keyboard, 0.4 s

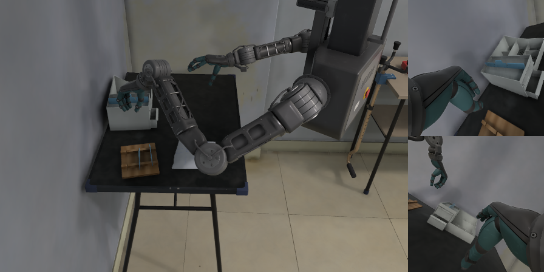R -2 811 1483, -63 77 -10, -77 -63 -4, 96, tips 15 -12 123, 21 106 124, 4 106 125, -13 107 122. L -256 779 1178, -11 99 -2, 89 8 -45, 18, tips 15 -30 125, 21 -63 126, 5 -63 125, -13 -64 122. Base. Camera 1737, 1 61 79, 100 -2 0

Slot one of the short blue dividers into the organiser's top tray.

L> d12 f3 s37 q16
